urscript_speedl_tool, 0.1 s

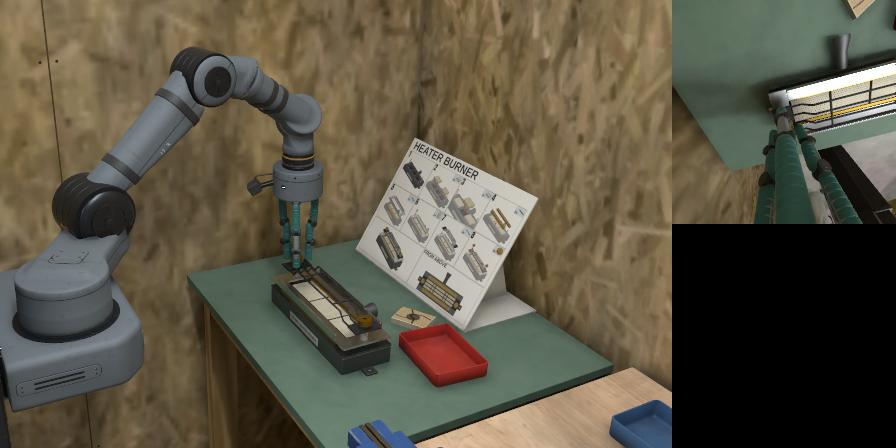R -56 723 1478, 1 100 1, 84 0 -54, 34. Base. Camera 826, 1 40 92, 100 -3 0

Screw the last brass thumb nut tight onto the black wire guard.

speedl(in_tool([0.000, 0.000, 0.000, 0.01, 0.02, -2.24]), a=5)
rq_move(187)
set_base([0.000, 0.000, 0.00])
